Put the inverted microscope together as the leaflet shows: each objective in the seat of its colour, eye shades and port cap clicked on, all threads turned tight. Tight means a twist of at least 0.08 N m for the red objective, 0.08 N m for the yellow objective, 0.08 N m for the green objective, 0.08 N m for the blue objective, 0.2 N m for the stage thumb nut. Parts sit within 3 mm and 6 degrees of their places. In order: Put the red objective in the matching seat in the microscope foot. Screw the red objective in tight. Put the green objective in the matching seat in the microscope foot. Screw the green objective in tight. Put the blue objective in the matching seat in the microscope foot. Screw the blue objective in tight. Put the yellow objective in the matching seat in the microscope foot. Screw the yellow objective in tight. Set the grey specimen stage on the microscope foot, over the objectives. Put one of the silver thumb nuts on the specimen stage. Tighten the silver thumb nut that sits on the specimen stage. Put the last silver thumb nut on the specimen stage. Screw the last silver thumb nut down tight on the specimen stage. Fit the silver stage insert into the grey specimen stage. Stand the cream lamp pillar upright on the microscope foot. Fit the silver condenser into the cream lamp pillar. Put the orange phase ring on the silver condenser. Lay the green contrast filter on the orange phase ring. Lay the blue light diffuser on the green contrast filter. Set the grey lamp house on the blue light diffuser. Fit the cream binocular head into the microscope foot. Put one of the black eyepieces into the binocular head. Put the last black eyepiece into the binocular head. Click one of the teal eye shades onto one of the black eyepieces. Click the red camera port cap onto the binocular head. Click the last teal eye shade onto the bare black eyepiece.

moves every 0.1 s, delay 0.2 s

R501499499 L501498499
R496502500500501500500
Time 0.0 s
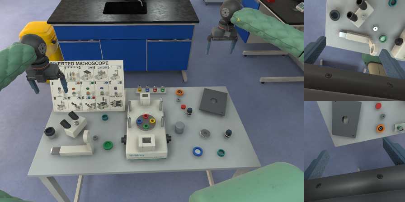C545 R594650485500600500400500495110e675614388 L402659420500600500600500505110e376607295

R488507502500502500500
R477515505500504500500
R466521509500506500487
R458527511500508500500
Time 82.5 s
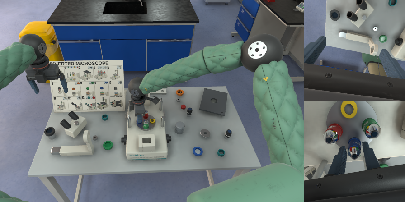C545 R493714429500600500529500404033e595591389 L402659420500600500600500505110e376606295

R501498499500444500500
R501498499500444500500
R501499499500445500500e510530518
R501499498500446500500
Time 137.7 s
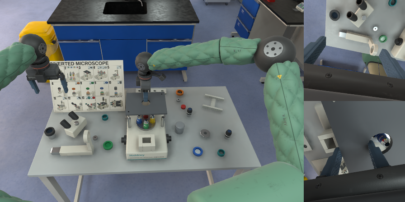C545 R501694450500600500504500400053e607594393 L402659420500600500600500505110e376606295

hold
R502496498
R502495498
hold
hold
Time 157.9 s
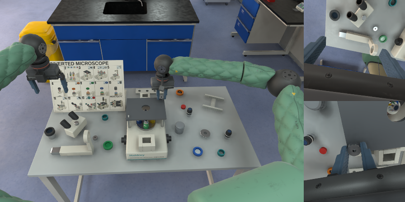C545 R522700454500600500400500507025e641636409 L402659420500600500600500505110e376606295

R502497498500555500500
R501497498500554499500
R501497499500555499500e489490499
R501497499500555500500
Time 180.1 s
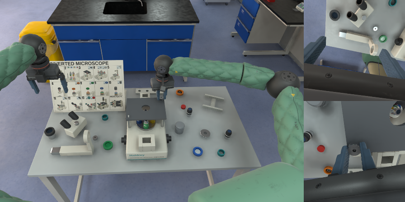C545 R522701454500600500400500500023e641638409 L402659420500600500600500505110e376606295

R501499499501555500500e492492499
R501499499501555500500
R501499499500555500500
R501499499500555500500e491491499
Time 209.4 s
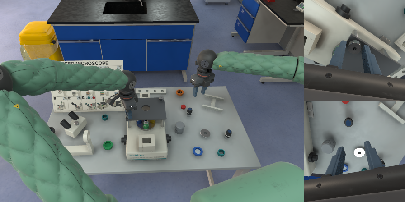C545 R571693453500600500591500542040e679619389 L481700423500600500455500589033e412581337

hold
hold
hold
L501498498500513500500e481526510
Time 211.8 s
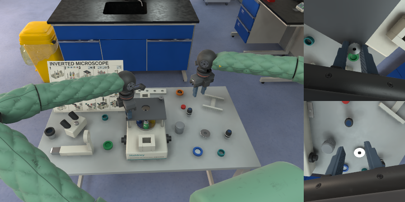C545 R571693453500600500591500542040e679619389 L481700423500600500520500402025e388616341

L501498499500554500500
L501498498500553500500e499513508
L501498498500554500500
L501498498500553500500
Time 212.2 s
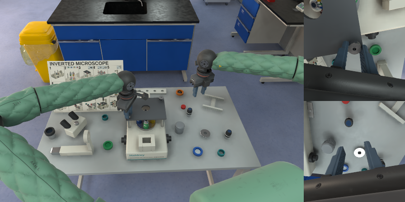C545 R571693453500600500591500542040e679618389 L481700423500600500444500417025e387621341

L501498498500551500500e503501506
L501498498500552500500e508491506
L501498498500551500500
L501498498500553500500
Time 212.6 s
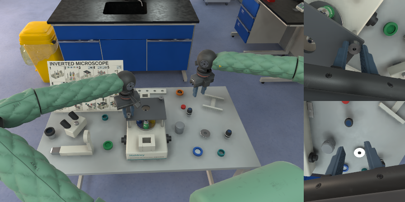C545 R571693453500600500591500542040e679618389 L481700423500600500403500477025e387621342

L501498498500552500500
L501498498500547500500e504500507
L501498498500535500510e507492506
L501498498500521500509
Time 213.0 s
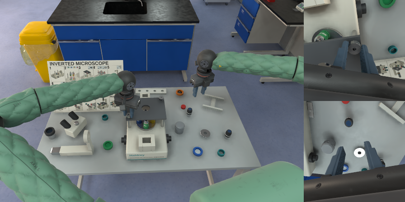C545 R571693454500600500591500542040e679618389 L481700423500600500412500548025e387621342

hold
L500499499500502500500
hold
L501499500500491500500
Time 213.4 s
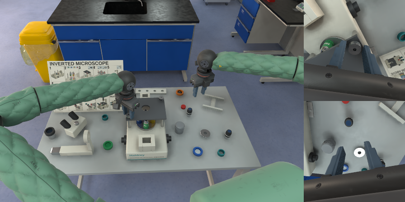C545 R571693453500600500591500542040e679618389 L481700423500600500423500564034e387619341

L502498499500478501500
L502498499500465501500
L502498498500453500500e507492505
L501498499501448500500
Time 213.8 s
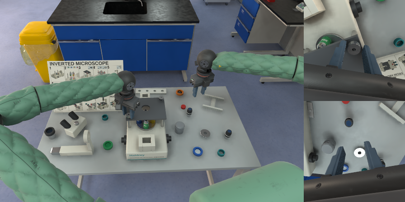C545 R571693453500600500591500542040e679618389 L481700423500600500408500540034e388617341

L500498499501446500500
L500498499500445500500e509489505
L501498499500447500500
L502498499500447500500
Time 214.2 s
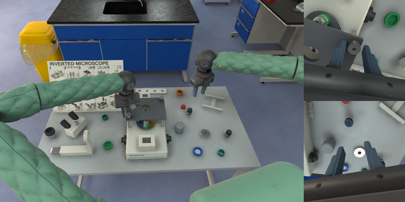C545 R571693453500600500591500542040e679619389 L481700423500600500407500464034e390612340

L502498499500447500500e510488506
L501498499500445500500
L501498499500445500500
L501498499500447500500
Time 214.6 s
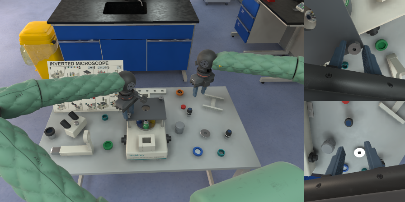C545 R571693453500600500591500542040e679618389 L481700423500600500459500409034e393606339

L501498499500446500500
L501498499500446500500e514485506
L501498498500447500500
L501498499500445500500
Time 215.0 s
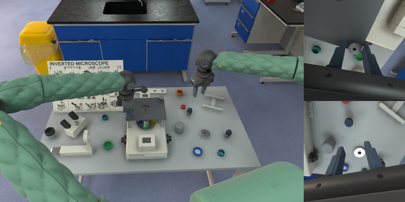C545 R571693453500600500591500542040e679618389 L481700423500600500543500410034e398598339

L501498499500445500500
L501498499500446500500
L501499499500446500500
L501498499500446500500
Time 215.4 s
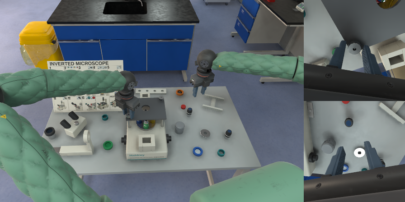C545 R571693453500600500591500542040e679618389 L481700423500600500591500458034e405589338

L501498499500446500500
L501498499500449500500e519487508
L501498499500450500500e510497509
L500499499500450500500e501506509
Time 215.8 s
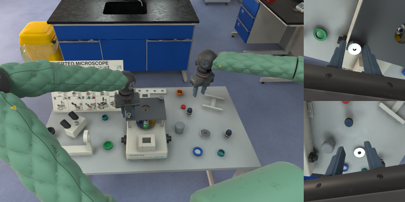C545 R571693453500600500591500542040e679618389 L481700423500600500594500533034e413579337

L500499499500451500500e503504509
L500499498500452500500e503503509
L501497498500451500500e504501508
L502498499500450500500e504502508
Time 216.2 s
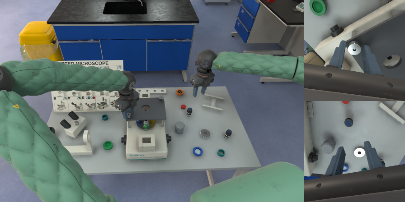C545 R571693454500600500591500542040e679618389 L481700423500600500550500587034e414579337

L501498499500450500500e504503509
L501499499500452500500e504502509
L501498499501459500500e499506508
L501499499500469501480e492514509
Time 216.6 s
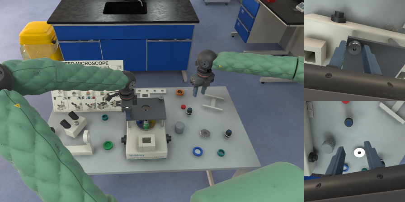C545 R571693453500600500591500542040e679618389 L481700423500600500480500598034e415578337

L500499499500482500500
L500499499500493500500
hold
hold
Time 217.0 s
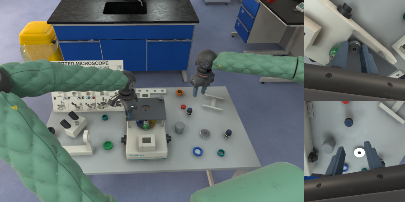C545 R571693454500600500591500542040e679619389 L481700423500600500452500588024e412581337

hold
L500498498500513500500e481526510
L500498498500527500500e473536510
L500498498500540500500
L501498498500549500500
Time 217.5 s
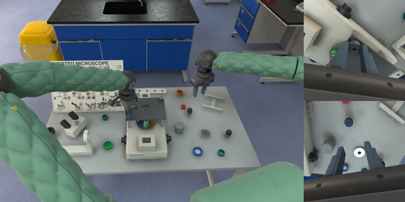C545 R571693454500600500591500542040e679619389 L481700423500600500463500593024e406588337

L501498499500554500500e485527511
L501498499500555500500
L500498499500555500500
L500498499500554500500e490523510
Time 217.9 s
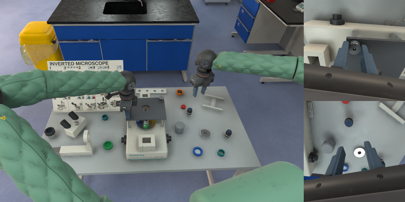C545 R571693453500600500591500542040e679618389 L481700423500600500541500591024e399597338

L500498499500555500500
L500498499500555500500
L501498499500553500500
L501498499500552500500
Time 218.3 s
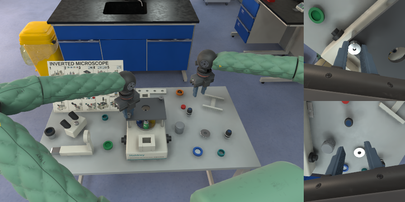C545 R571693453500600500591500542040e679618389 L481700423500600500593500536024e394604339

L501498499500553500500
L501498499500554500500
L500498499500554500500
L501498499500555500500
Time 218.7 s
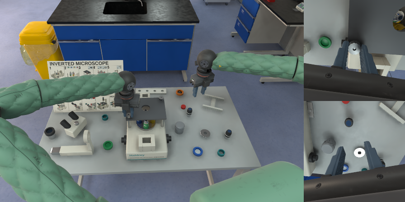C545 R571693453500600500591500542040e679618389 L481700423500600500596500471024e391609340

L501498499500553501500e497516509
L501498499500553501500
L501498499500554500500
L501498499500554500500e498514508
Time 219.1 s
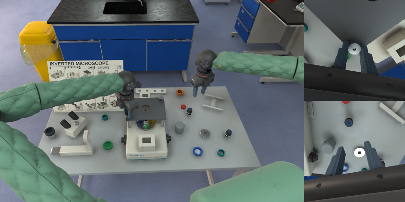C545 R571693453500600500591500542040e679619389 L481700423500600500538500408024e389615341

L501498498500554500500
L501498498500554500500
L501498498500554500500e499513508
L501498498500554500500
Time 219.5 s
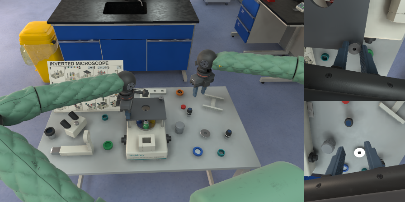C545 R571693454500600500591500542040e679618389 L481700423500600500471500404024e387619341

L501498498500554500500e502505507
L501498498500552500500
L501498498500552500500e506493505
L501498498500551500500
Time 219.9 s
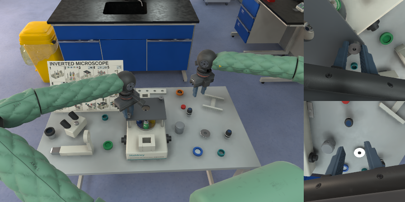C545 R571693453500600500591500542040e679618389 L481700423500600500412500452024e386622342

L501498498500552500500
L501498498500553500500
L501498499500546500500e505499507
L501498499500536500510e507492506
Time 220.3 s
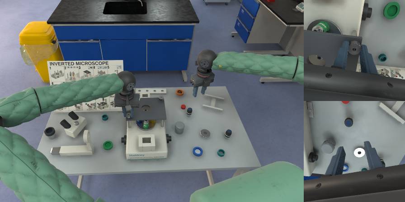C545 R571693453500600500591500542040e679618389 L481701423500600500406500534023e386621341

L501498499500520500500
L501498499500509501500
hold
hold
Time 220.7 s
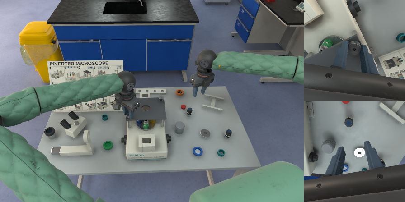C545 R571693453500600500591500542040e679618389 L481700423500600500423500564033e387619341

L501498499500491500500
L501498498500478500500
L501498499500464500500
L501499499500455500500
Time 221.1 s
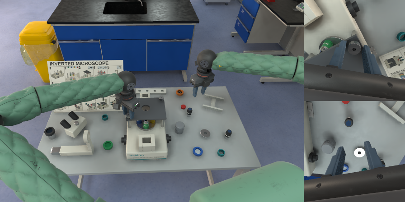C545 R571693454500600500591500542040e679618389 L481700423500600500418500557033e388618341

L501498499500448500500e507492505
L501498499500447500500
L501498499501446500500
L501498499501447500500e509489505
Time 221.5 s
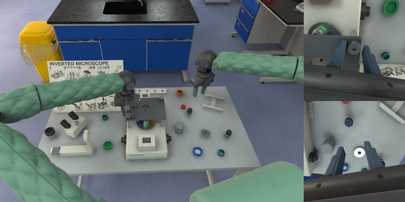C545 R571693453500600500591500542040e679619389 L481701423500600500400500495033e390614341

L501498498500447500500
L501498499500446500500
L501498499500447500500
L501498499500446500500e512487506
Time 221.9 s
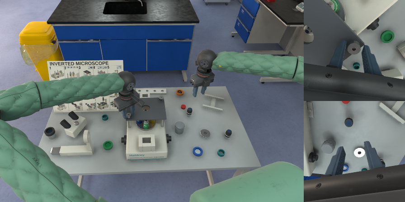C545 R571693453500600500591500542040e679618389 L481700423500600500432500427033e392607340

L501498499500446500500
L501498499500446500500
L501498499500447500500
L501498499500448500500
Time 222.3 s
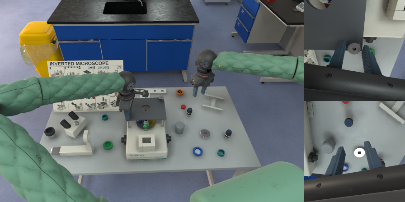C545 R571693453500600500591500542040e679618389 L481700423500600500504500400033e396600339

L501498499500447500500
L501498499500446500500
L501498499500448500500
L501499499500447500500
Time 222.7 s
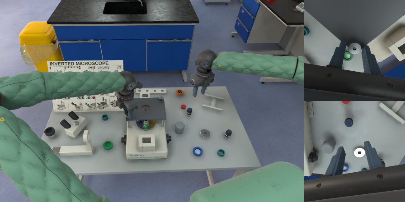C545 R571693453500600500591500542040e679618389 L481700423500600500578500438033e403591338

L501498499500447500500
L501498498500446500500
L501498499500455500500e513493508
L501498499500465500480e497510510
